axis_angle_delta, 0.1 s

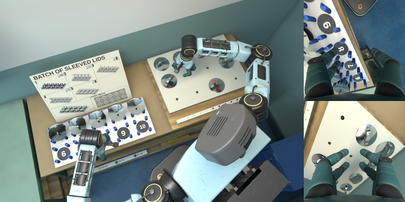R 434 -264 977, -1 0 -100, 97 26 -1, 25, tips 19 -21 131, 19 21 131, -19 20 131, -19 -21 131. L 397 283 941, 0 0 -100, -71 71 0, 73, tips 18 46 132, 19 -44 132, -19 -44 132, -19 44 132. Base. Camera 102 238 2057, 27 -24 -93, -66 -75 0

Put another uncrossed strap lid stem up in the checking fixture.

right position: 3.5 4.3 -4.0; rotation: 0.03 -0.88 0.47 0.6; gripper: 2.5; index: 0.0 0.0 0.0; middle: 0.0 0.0 0.0; ring: 0.0 0.0 0.1
left position: 0.0 0.0 0.0; gripper: 8.8; thumb: 0.0 0.6 -0.1; index: 0.0 -0.8 0.0; middle: 0.0 -0.8 -0.1; ring: 0.0 0.8 -0.1
base: 0.0 0.0 0.0
